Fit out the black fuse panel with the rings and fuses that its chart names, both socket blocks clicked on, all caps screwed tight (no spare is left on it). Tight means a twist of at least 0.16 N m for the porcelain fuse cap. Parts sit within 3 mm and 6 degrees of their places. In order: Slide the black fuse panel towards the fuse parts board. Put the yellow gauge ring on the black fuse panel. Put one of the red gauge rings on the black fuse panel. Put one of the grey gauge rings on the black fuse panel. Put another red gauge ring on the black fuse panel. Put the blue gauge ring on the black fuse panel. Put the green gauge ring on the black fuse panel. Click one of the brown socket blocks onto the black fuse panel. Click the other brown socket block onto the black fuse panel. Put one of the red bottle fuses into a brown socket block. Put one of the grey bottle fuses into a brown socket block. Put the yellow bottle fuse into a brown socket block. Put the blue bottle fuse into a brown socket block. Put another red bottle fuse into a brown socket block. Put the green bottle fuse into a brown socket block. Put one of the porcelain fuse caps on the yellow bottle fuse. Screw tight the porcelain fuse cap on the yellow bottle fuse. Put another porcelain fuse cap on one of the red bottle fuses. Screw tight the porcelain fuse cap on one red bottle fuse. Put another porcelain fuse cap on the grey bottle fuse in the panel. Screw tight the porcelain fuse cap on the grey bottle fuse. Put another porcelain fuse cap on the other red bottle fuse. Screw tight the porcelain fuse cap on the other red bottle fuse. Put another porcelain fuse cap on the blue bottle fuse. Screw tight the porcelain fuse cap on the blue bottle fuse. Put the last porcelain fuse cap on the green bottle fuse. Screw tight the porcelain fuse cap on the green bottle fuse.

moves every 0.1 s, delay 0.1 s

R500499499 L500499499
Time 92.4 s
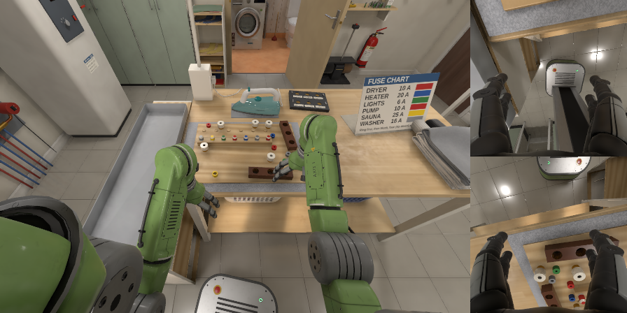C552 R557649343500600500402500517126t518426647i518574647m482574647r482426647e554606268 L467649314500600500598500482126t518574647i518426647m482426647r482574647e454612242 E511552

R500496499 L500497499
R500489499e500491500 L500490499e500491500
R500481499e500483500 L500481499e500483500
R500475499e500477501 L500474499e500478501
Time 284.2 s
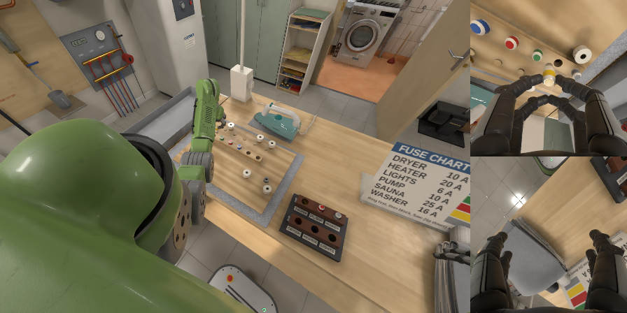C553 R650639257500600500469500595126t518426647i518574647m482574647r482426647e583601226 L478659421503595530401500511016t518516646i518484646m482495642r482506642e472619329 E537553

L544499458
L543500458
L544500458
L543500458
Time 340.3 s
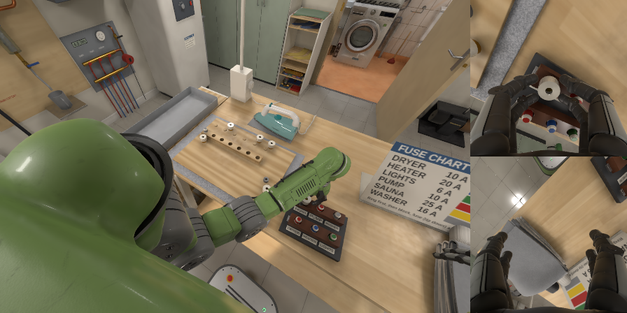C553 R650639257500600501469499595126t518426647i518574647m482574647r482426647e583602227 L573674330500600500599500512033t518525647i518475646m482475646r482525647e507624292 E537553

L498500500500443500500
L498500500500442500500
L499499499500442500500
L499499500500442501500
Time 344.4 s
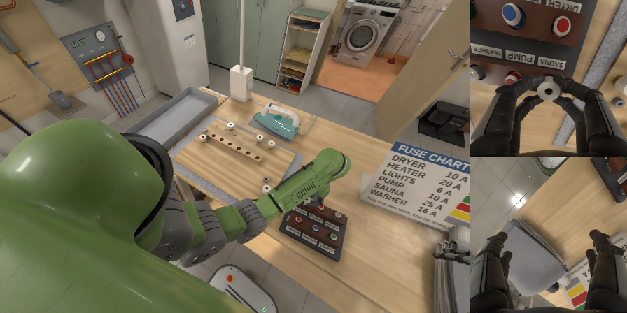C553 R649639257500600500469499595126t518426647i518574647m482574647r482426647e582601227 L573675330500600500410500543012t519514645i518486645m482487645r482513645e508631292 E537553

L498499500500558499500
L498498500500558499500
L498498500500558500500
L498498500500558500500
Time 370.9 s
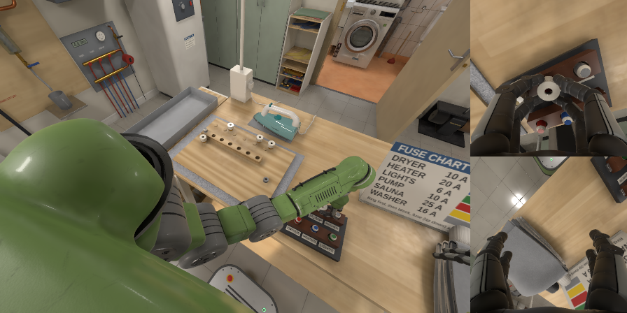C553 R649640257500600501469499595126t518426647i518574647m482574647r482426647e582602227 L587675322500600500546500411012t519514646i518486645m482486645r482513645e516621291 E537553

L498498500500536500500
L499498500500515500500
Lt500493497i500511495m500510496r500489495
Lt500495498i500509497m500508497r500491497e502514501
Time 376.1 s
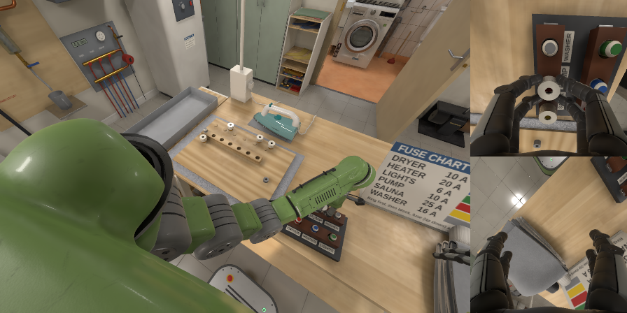C553 R649640257500600501469499595126t518426647i518574647m482574647r482426647e583602227 L587674322500600500452500412018t518517647i518483647m482483647r482517647e518627292 E537553

Lt500492496i500514494m500512495r500488494
L499499500500504500500m500512496r500488495
L499499500500523500500m500510496
L498498499500544499500t500493498i500513496m500510497r500488496
L498498499500556499500t500492497i500514495m500511496r500487495
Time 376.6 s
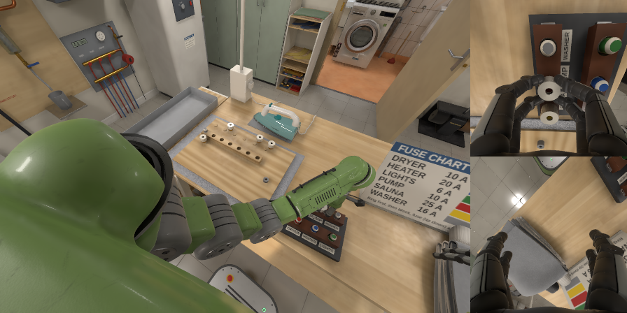C553 R649640257500600500469499595126t518426647i518574647m482574647r482426647e583602227 L587675322500600500442500419014t519516645i518486645m482487645r482515646e518627291 E537553

L498499500500559500500t500491497i500516494m500514494r500485494
L498499500500560500500t500490496i500518492m500516493r500484493
L498499499500559500500t499489496i500519492m500517493r500483493
L498498499500559500500m500516493
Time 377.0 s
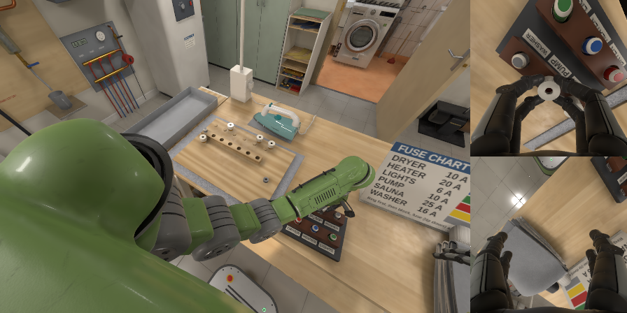C553 R649640257500600501469499595126t518426647i518574647m482574647r482426647e582602227 L587675322500600500401500486013t519514645i518486646m482488645r482514645e517627291 E537553

L498499500500559500500
L498499500500559500500i500518492r500484493
L498498500500559500500
L498499500500559500500t499491496i500517493m500514494r500485494
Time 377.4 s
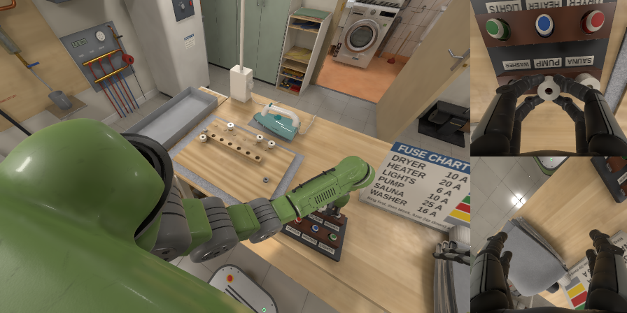C553 R649640257500600501469499595126t518426647i518574647m482574647r482426647e582602227 L587675322500600500423500564012t519514645i518486646m482488645r482513645e517626291 E537553

L498499500500559500500
L498498500500559499500t500492496i500516493r500486494
L498499500500560499500
L498499500500559500500m500513494
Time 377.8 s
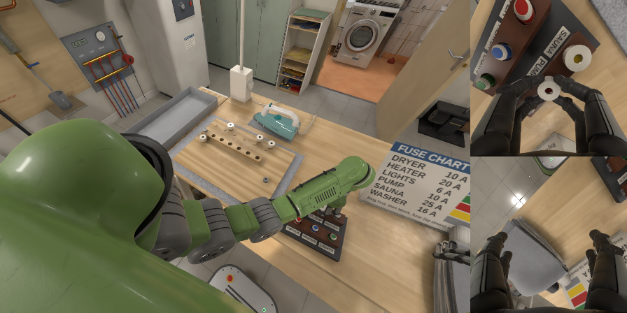C553 R649640257500600501469499595126t518426647i518574647m482574647r482426647e582602227 L587675322500600500496500600012t519514645i518486646m482488645r482513646e517625291 E537553

L498498501500559500500t499490496i500517492m500515493r500484493
L498498501500559500500i500518492m500516493
L498499501500559499500e500499500
L498499501500559499500
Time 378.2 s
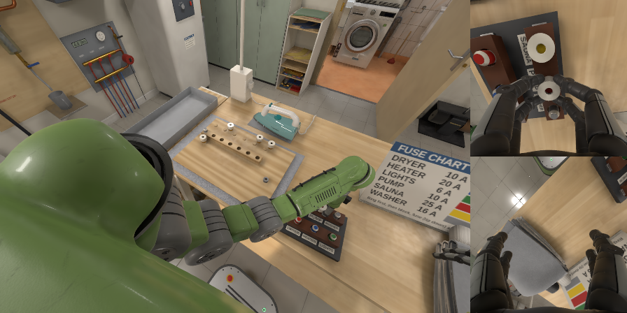C553 R649640257500600501469499595126t518426647i518574647m482574647r482426647e582602227 L587675322499600499571501570012t519514645i518486646m482488645r482513646e517623292 E537553

L498498501500559499500
L499498501501560499500
L499499501501559499500
L499498500500559500500
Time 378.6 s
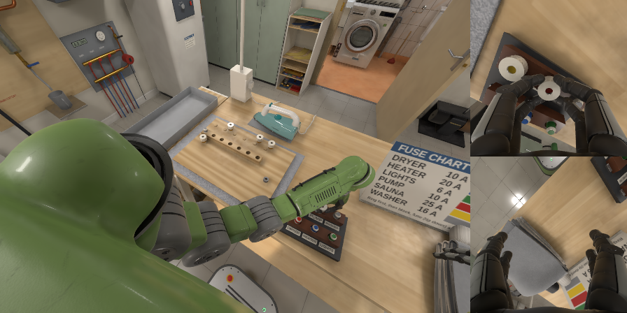C553 R649639257500600501469499595126t518426647i518574647m482574647r482426647e583601227 L587675322500600500600500494012t519514645i518486646m482488645r482513646e517622291 E537553

L499498500500559500500
L499499500500559500500
L499498500500559499500
L499498500500559499500
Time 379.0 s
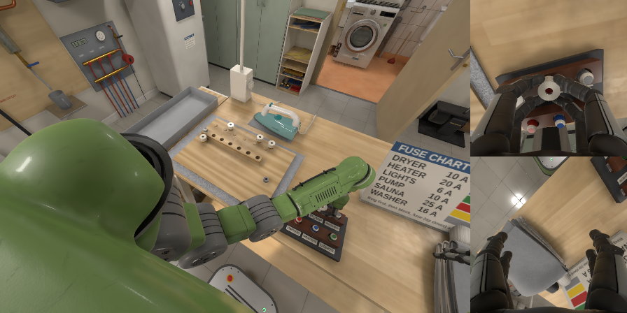C553 R649639257500600500469499595126t518426647i518574647m482574647r482426647e583601227 L587675322499600500562501422012t519514645i518486646m482488645r482513646e517620291 E537553

L499499500500556499500e500497501
L499498500500536500500
L499498500500515500500
Lt499492497i500515494m500512495r500487495
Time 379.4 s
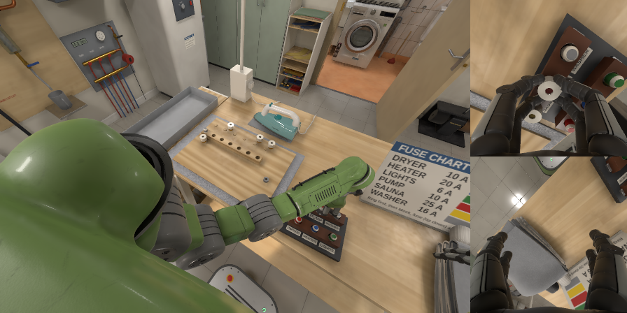C553 R650639257500600501469499595126t518426647i518574647m482574647r482426647e583601227 L587675322500600500499500400012t519514645i518486646m482488645r482513646e516619291 E537553

Lt499493498i500513495m500511496r500488496
Lt499493497m500511495r500488495
Lt500496498i500508496m500506497r500493496
L499498499t500504500i500498499m500496500r500503499
Lt500509501i500490501m500489501r500510501
Lt499509501i500490501m500488501r500510501
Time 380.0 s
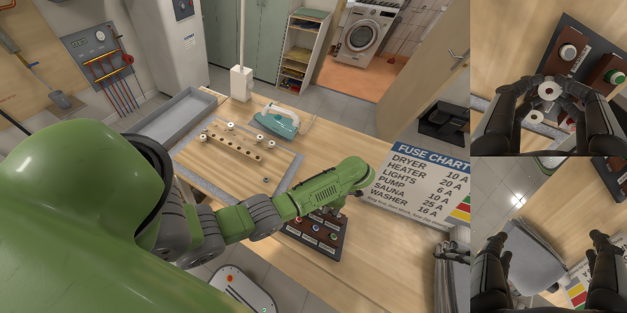C553 R650639257500600500469499595126t518426647i518574647m482574647r482426647e583601227 L587675322500600500493500400015t519516646i518485646m482487645r482515645e516619291 E537553

Li500491501m500489501r500510501
L498499500500496500500t500502500i500496500m500495500r500504500
L498499500500477500500i500499500m500499500r500501500
L498499500500457500500m500501500r500499500
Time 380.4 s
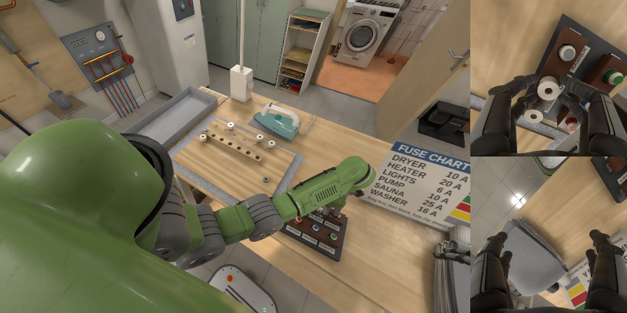C553 R650639257500600501469499595126t518426647i518574647m482574647r482426647e583601227 L587674322500600500495500400034t518525647i518475647m482474646r482526646e516619291 E537553

L498500500500446500500
L498500500500443500500
L498500499500443500500
L499499500500443500500
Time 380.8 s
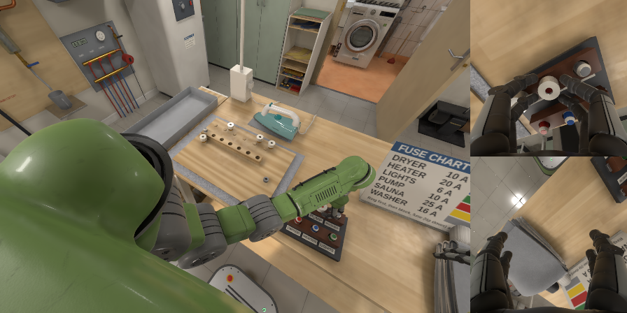C553 R649639257500600501469499595126t518426647i518574647m482574647r482426647e583601227 L587674322500600500559500420034t519525646i518475647m482475646r482525646e517620291 E537553

L499499500500443500500
L498499500500443500500
L498499499500444500500
L499499499500443500500
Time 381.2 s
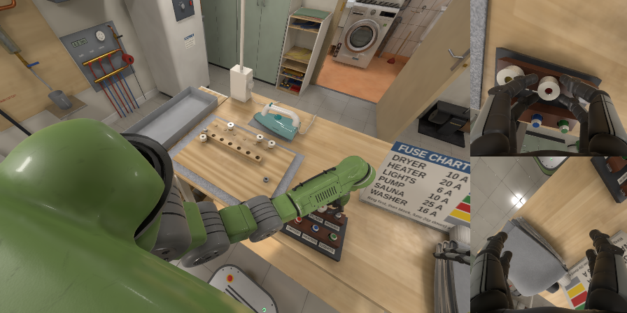C553 R649639257500600501469499595126t518426647i518574647m482574647r482426647e583601227 L587674322500600500599500487034t519525646i518475647m482475646r482525646e517622291 E537553

L499499500500443500500
L498499500500443500500
L498499500500443500500
L499500500500447500500
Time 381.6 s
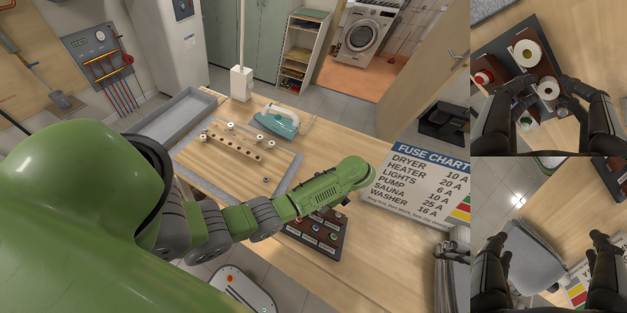C553 R649639257500600501469499595126t518426647i518574647m482574647r482426647e583601227 L587674322500600500578500563034t519525646i518475647m482475646r482525646e517624291 E537553

L499500500500466500500
hold
L498499499500498500500
hold
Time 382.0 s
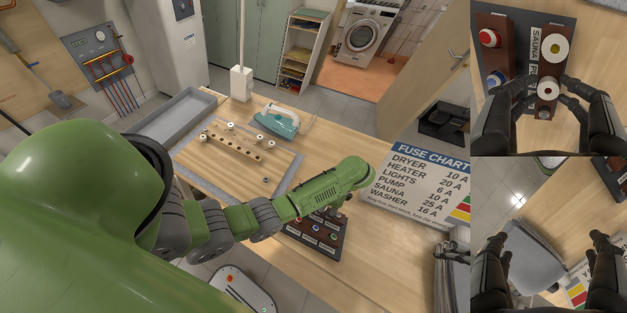C553 R649639257500600501469499595126t518426647i518574647m482574647r482426647e583601227 L587674322500600500538500593033t519525646i518475647m482475646r482525646e517624291 E537553

Lt500498500i500503500m500502500r500498500
Lt500492500i500508500m500508500r500492500
L499500500t500498500i500503500m500503500r500497500
Lt500492498i500511497m500511497r500488497
Lt500496500i500504500m500503500r500497500
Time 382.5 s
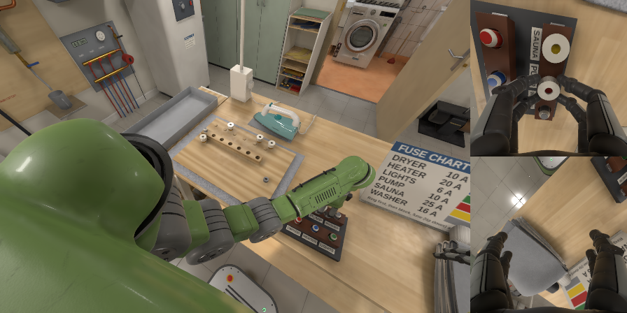C553 R649639257500600501469499595126t518426647i518574647m482574647r482426647e583601227 L587674322500600500538500593023t519520646i518480647m482480646r482520646e517624291 E537553

Li500504501m500503501r500497501
Lt500501500i500501500m500500501r500499500
Lt500494497i500511495m500511496r500489496
L498500500500503500500t500488494i500519491m500518491r500481491
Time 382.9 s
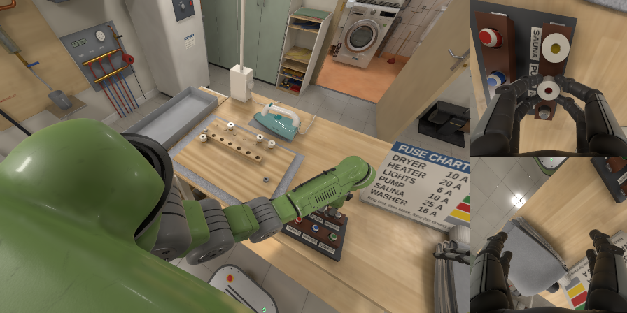C553 R650639257500600501469499595126t518426647i518574647m482574647r482426647e583601227 L587674322500600500538500593017t519517646i518484647m482483647r482516647e517624291 E537553

L499499500500521500500t500490496i500516493m500515493r500484493
L499499500500541500500
L498498500500553499500m500513495
L498498500500555499500t499491496i500517492m500515493r500482492
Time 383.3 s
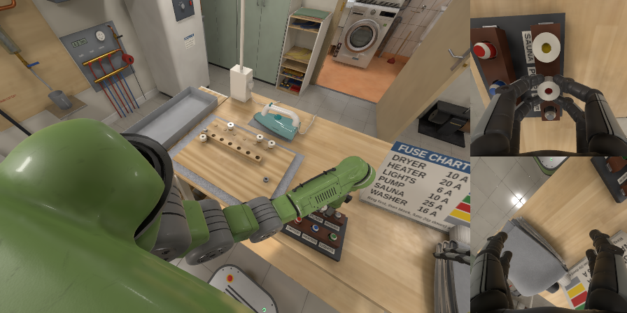C553 R649639257500600501469499595126t518426647i518574647m482574647r482426647e583601227 L587675322499600500562501578012t519514645i518486645m482487645r482514645e517624291 E537553

L499499500500555500500t499489495i500520491m500517492r500480491
L499498500500555500500t499487495i500522490m500520491r500477490
L499498500500554499500
L499498500500554499500
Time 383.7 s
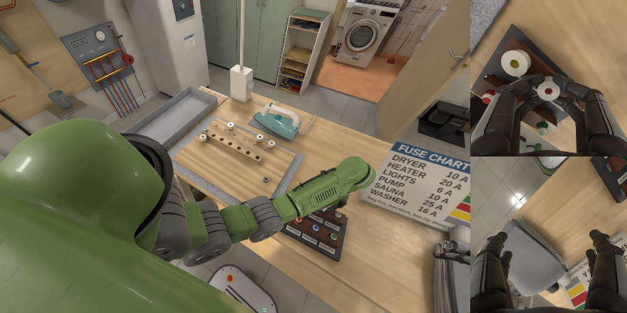C553 R649639257500600501469499595126t518426647i518574647m482574647r482426647e583601227 L587675322499600500599501512011t519513645i518486645m482487645r482514645e517622291 E537553

L498498500500555500500r500478489
L499499500500553500500t499491496i500520491m500516493r500480491
L499498500500545499500t499490495i500521490m500516492r500480490
L499498500500534499500t498491496i500520491m500514494r500481491
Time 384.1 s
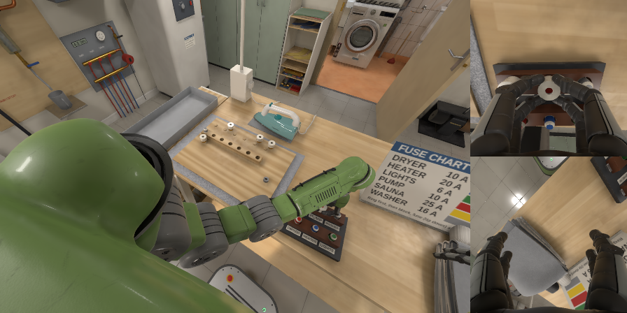C553 R650639257500600501469499595126t518426647i518574647m482574647r482426647e583601227 L587675322499600500581501441010t520512645i518486645m482489645r482513645e517621291 E537553

L500498501500519500500t497493497i500518492m500511494r500485493
L501497501500508500500t496496498i500516493m500507495r500487494
Lt496498499i500514495m500504497r500490496
Lt496500500i500511496m500501498r500492497
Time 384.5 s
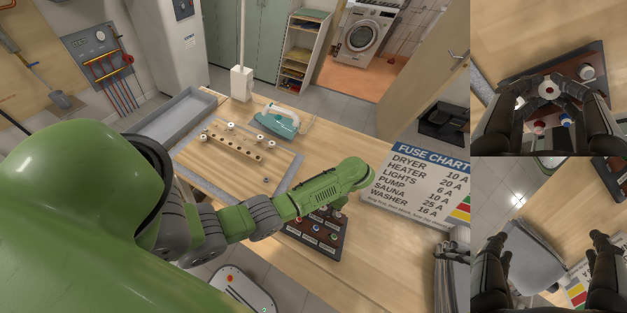C553 R650639257500600501469499595126t518426647i518574647m482574647r482426647e583601227 L587675322499600500560500420008t523509643i518485645m482494644r482511644e517620291 E537553

Lt496501500i500510496m500500498r500493497
Lt496504501i500506498m500496500r500498499
L501496501t496511502i500497500m500487502r500507501
Lt496516503i500491501m500481503r500513502
Lt496518503i500490501m500479503r500513502
Lt496519504i500492501m500477504r500510501
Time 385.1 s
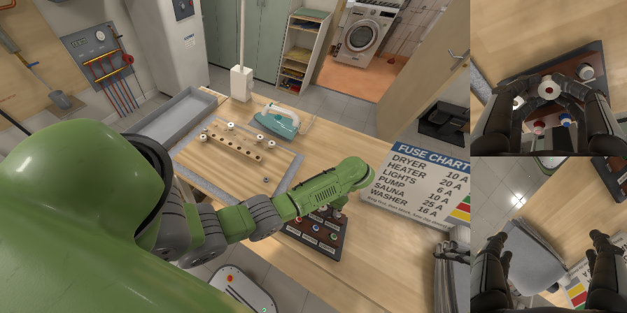C553 R650639257500600501469499595126t518426647i518574647m482574647r482426647e583601227 L587675322499600499560500420022t521517645i518479646m482488644r482520646e517620291 E537553

Lt498506501r500504501
Lt499500500i500499500m500498500r500501500
L498498499m500501500
L498489499t500498500
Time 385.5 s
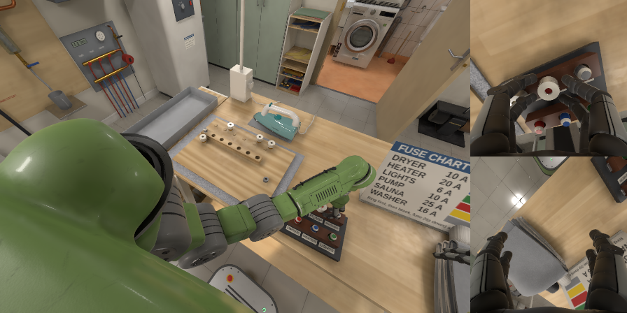C553 R649639257500600501469499595126t518426647i518574647m482574647r482426647e583601227 L587674322500600500558500419038t518528647i518474647m482473647r482526647e517620291 E537553

L497477500500499499500m500501500e501496501
L490467505500492500500e497494503
L480464510500485500500e494495504
L467475518500480500500
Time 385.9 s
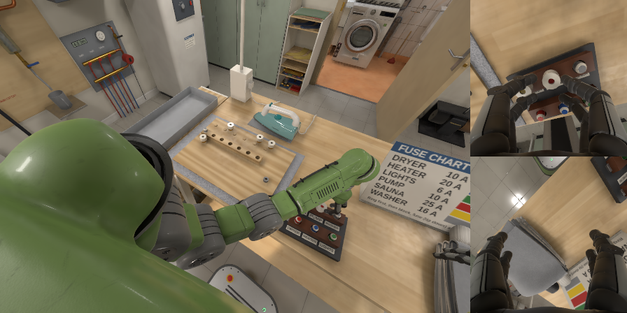C553 R649639257500600501469499595126t518426647i518574647m482574647r482426647e583602227 L585665323500600500564500423036t518526647i518474646m482473647r482526647e516619291 E537553

L455490524500478501500
L448499528499476501500
L448500529500476501500
L448501528500475501500
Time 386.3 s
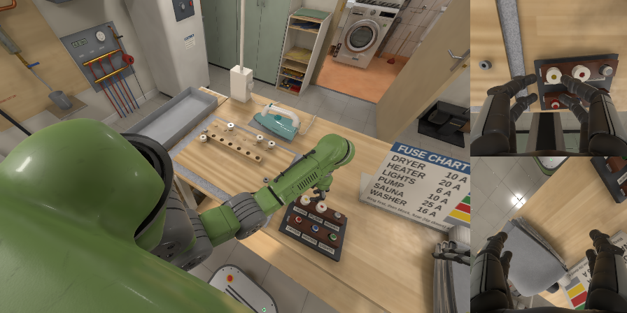C553 R649640257500600501469499595126t518426647i518574647m482574647r482426647e583602227 L568661333501600500584499446036t518526647i518474646m482474647r482526647e507621293 E537553

L448500528500475501500
L449500528500474501500
L448500529500474501500
L448500528500473501500
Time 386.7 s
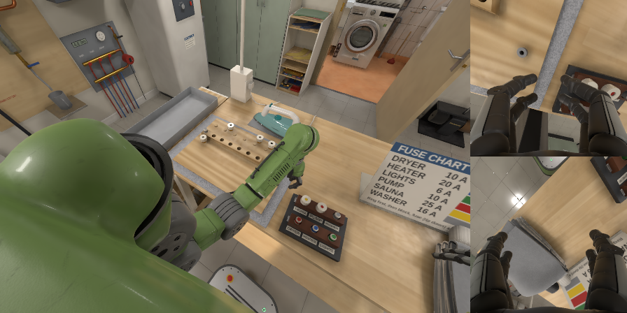C553 R650640257500600501469499595126t518426647i518574647m482574647r482426647e583602227 L547661344501600500598499479036t518526647i518474646m482474647r482526647e495624294 E537553

L448500528500473501500
L448501528499473501500
L449500528500473501500
L449500528500472501500
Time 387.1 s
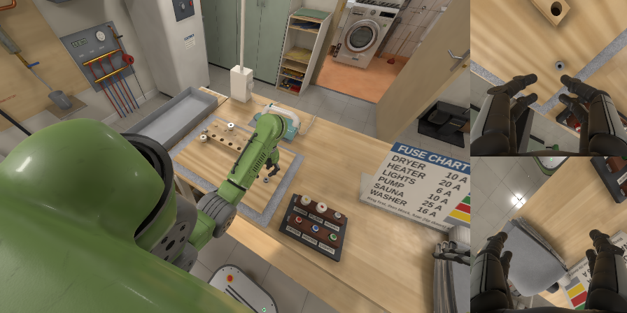C553 R650640257500600501469499595126t518426647i518574647m482574647r482426647e583602227 L527661355501600500599499517036t518526647i518474646m482474647r482526647e487625295 E537553

L449500527500473501500
L449499528500473501500
L449499527500473501500
L450500527500473501500
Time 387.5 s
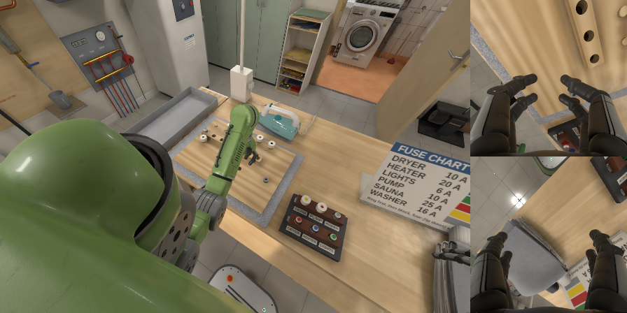C553 R650640257500600501469499595126t518426647i518574647m482574647r482426647e583602227 L506661367500600499585500553036t518526647i518474646m482474647r482526647e481625298 E537553

L450500527501473501500
L450499527501473501500
L450499527501474501500
L450499527500474501500
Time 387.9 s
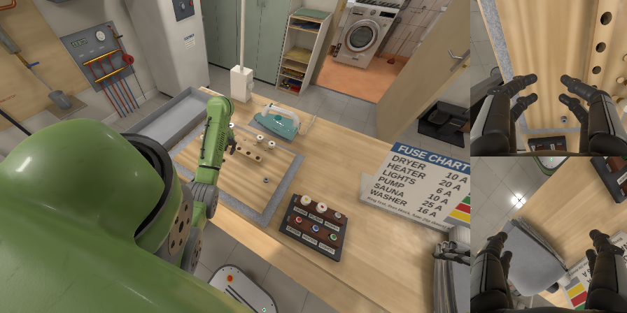C553 R650640257500600501469499595126t518426647i518574647m482574647r482426647e583602227 L485661378500600499559500581036t518526647i518474646m482474647r482526647e475625305 E537553

L450499527500475500500
L449499527501475500500
L450499527501475501500
L450499527501476501500
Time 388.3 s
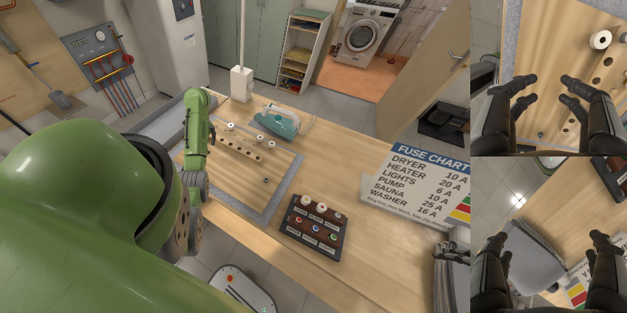C553 R650640257500600501469499595126t518426647i518574647m482574647r482426647e583602227 L465661389501600499526501597036t518526647i518474646m482474647r482526647e468624315 E537553

L451499527501477501500
L451500527501478501500
L454502525501479501500
L467511517501482501500
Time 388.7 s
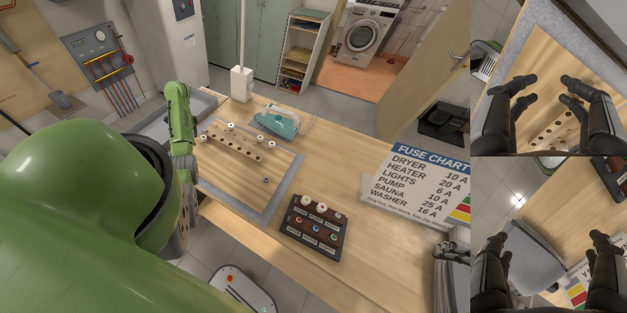C553 R650640257500600501469499595126t518426647i518574647m482574647r482426647e583602226 L445662400500600499493501600036t518526647i518474646m482474647r482526647e460619326 E537553

L483519509501487500500
L495516502501493500500
hold
L501500499502500501500
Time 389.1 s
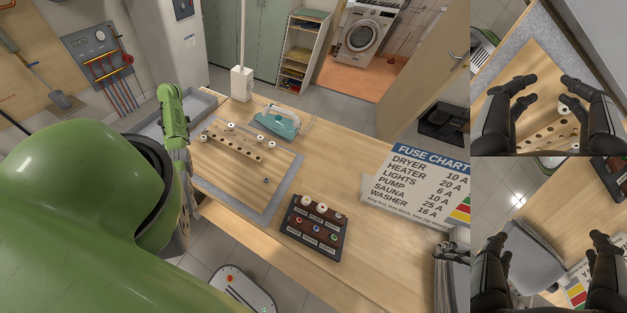C553 R650640257500600500469500595126t518426647i518574647m482574647r482426647e584602226 L438668403501600499477502597036t518526647i518474646m482474647r482526647e455617330 E537553

L501499499
hold
hold
hold
